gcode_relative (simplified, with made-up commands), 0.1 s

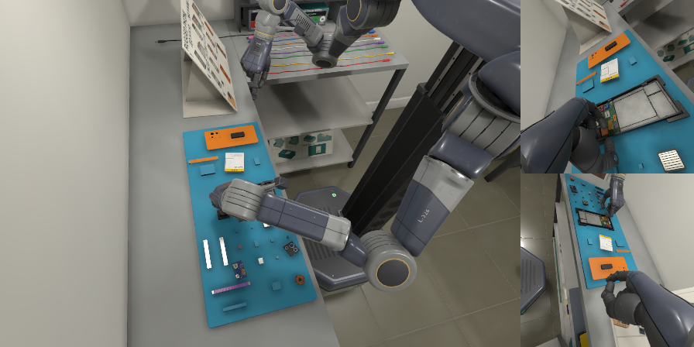R 335 -300 929, -13 -14 -98, 69 70 -19, 0, tips 33 78 94, 29 110 122, 5 40 64, -10 37 59, -22 38 55. L 497 95 832, -4 10 -99, -22 97 11, 8, tips 18 -30 107, 18 -64 108, 7 -43 74, -10 -41 64, -22 -40 58. Base. Camera 553 447 1518, -18 -55 -82, -97 24 5

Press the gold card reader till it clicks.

T2 G91 G1 X-1.9 Y8.0 Z0.7 A-0.2 B-0.2 C4.2 S8.3
